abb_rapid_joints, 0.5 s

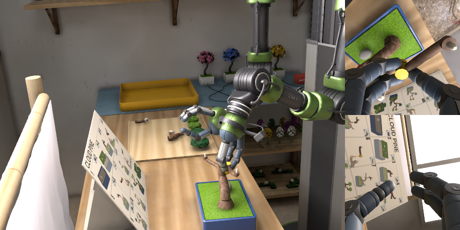R joints -48 -6 104 -46 -65 63, 533 12 251, 99 -11 9, -10 -5 99, 22, tips 0 -20 145, 12 19 147, -12 19 147. L joints 3 1 118 -10 -79 -152, 525 241 205, 9 -14 -99, 87 49 1, 2, tips 0 13 143, 12 -10 143, -12 -4 143. Torso joints 663. Base. Camera 1070 1118 734, -38 -86 -34, -90 43 -6
T_ROB_R: MoveAbsJ [-48.4,-6.1,104.4,-45.5,-65.5,63.3], vmax, fine, tool0;
T_ROB_R: g_MoveTo 21.7;
T_ROB_R: Set_thumb [0.0,-19.9,145.1];
T_ROB_R: Set_index [11.5,18.6,146.7];
T_ROB_R: Set_middle [-11.5,19.4,146.6];
T_ROB_L: MoveAbsJ [2.9,1.4,117.5,-10.2,-78.6,-151.5], vmax, fine, tool0;
T_ROB_L: g_MoveTo 2.4;
T_ROB_L: Set_thumb [0.0,12.6,143.5];
T_ROB_L: Set_index [11.5,-9.9,142.7];
T_ROB_L: Set_middle [-11.5,-3.9,142.8];
Set_torso [663.2];
Set_base [0.0,0.0,0.0];

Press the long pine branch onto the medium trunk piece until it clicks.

T_ROB_R: MoveAbsJ [-48.5,-6.1,104.7,-45.4,-65.7,63.1], vmax, fine, tool0;
T_ROB_R: g_MoveTo 21.8;
T_ROB_R: Set_thumb [0.0,-19.9,145.0];
T_ROB_R: Set_index [11.5,18.3,146.6];
T_ROB_R: Set_middle [-11.5,19.8,145.9];
T_ROB_L: MoveAbsJ [2.9,1.9,117.9,-10.3,-80.5,-151.9], vmax, fine, tool0;
T_ROB_L: g_MoveTo 0.0;
T_ROB_L: Set_thumb [0.0,-23.2,119.7];
T_ROB_L: Set_index [11.5,17.6,129.6];
T_ROB_L: Set_middle [-11.5,17.8,130.0];
Set_torso [662.1];
Set_base [0.1,-0.2,0.0];
